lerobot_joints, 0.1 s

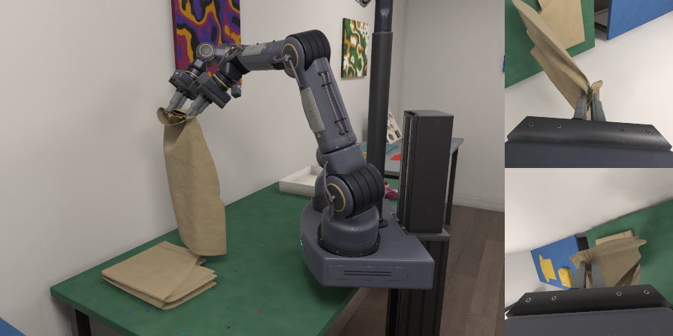R joints -10 22 0 66 2 64 -134, 599 -154 1293, 47 40 -79, -50 -61 -61, 9. L joints -54 35 -2 72 -53 71 13, 515 -81 1290, 70 11 -70, 51 61 60, 7. Torso joints 587. Base. Camera 210 1107 1416, 10 -97 -24, -100 -10 -2
{"right_j1.pos": -10.2, "right_j2.pos": 22.0, "right_j3.pos": -0.4, "right_j4.pos": 65.8, "right_j5.pos": 1.8, "right_j6.pos": 63.5, "right_j7.pos": -134.3, "right_grip.pos": 8, "left_j1.pos": -54.0, "left_j2.pos": 35.0, "left_j3.pos": -1.6, "left_j4.pos": 72.0, "left_j5.pos": -53.4, "left_j6.pos": 70.5, "left_j7.pos": 12.8, "left_grip.pos": 6, "t1.pos": 587.3, "forward.pos": 0.0, "left.pos": 0.0, "turn_left.pos": 0.0}

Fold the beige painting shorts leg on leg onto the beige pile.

{"right_j1.pos": -9.9, "right_j2.pos": 28.1, "right_j3.pos": 1.5, "right_j4.pos": 58.2, "right_j5.pos": 3.0, "right_j6.pos": 67.0, "right_j7.pos": -137.8, "right_grip.pos": 5, "left_j1.pos": -53.5, "left_j2.pos": 37.3, "left_j3.pos": -3.4, "left_j4.pos": 68.9, "left_j5.pos": -53.7, "left_j6.pos": 73.3, "left_j7.pos": 14.8, "left_grip.pos": 6, "t1.pos": 587.4, "forward.pos": 0.1, "left.pos": 0.1, "turn_left.pos": 0.0}
